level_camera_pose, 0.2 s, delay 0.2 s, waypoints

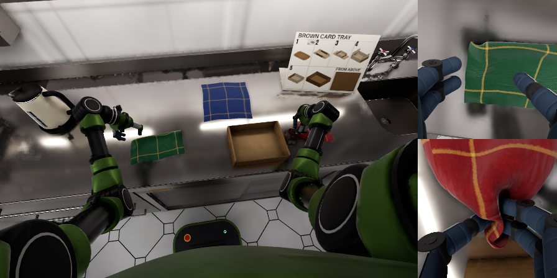R 443 821 516, 0 100 0, 14 0 -99, 1, tips 0 -2 142, 12 18 144, -12 13 146. L -359 755 438, -1 100 6, 97 0 24, 56, tips 0 37 145, 12 -35 146, -12 -36 147. Base. Camera 847, 0 88 48, 100 0 0
R611705379500600500514500401001t500500500i500500500m500500500 L410689359499600506597500524056t500500500i500500500m500500500 B500500500

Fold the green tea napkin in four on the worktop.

R611704379499600500514500401057t500466503i500520502m500524501 Lm500499500
